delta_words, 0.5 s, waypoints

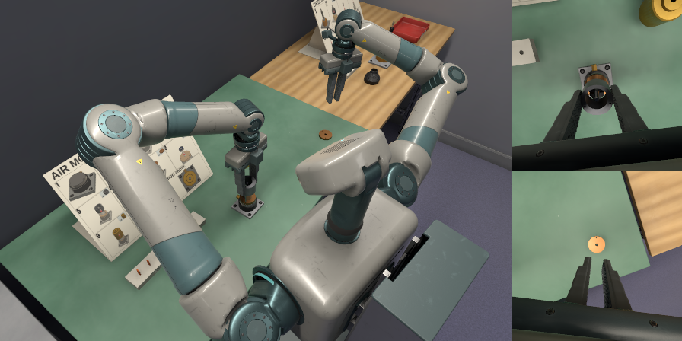R 272 766 1026, 0 100 0, 92 0 38, 19. L -19 837 695, 0 100 0, 59 0 80, 49. Camera 1802, 1 74 67, 100 -1 0

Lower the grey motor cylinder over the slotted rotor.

R right 0 L down 5 close 10
